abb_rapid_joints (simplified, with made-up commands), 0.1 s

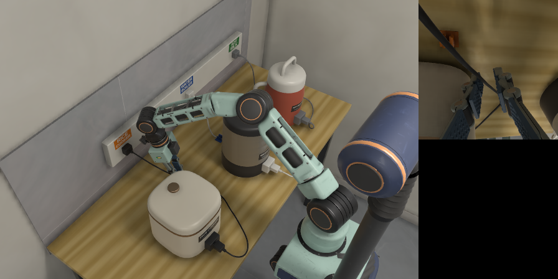R joints 13 53 37 72 -34 82 6, 564 34 93, -26 -15 -95, 35 -94 5, 20. Torso joints 317. Base. Camera -55 745 1273, 39 -57 -73, -82 -57 1
MoveAbsJ [13.2,53.4,36.7,72.0,-33.5,82.0,6.2], v10, fine, tool0;
g_MoveTo 20.5;
Set_torso [316.7];
Set_base [0.0,0.0,0.0];

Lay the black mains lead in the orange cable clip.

g_MoveTo 0.0;
